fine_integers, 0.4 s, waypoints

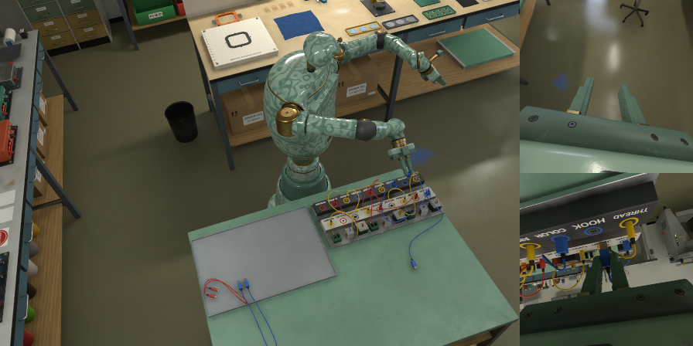R 553 -60 99, 56 -57 -60, 71 70 0, 14. L 550 426 261, 56 45 -69, 61 -79 -2, 40. Base. Camera 662 -1403 1640, -36 53 -77, 88 47 -9
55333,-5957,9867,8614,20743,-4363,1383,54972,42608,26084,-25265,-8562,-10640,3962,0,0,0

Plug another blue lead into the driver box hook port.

55424,-5979,9156,8599,20734,-4328,36,54968,42621,26086,-25261,-8564,-10647,3962,18,14,0
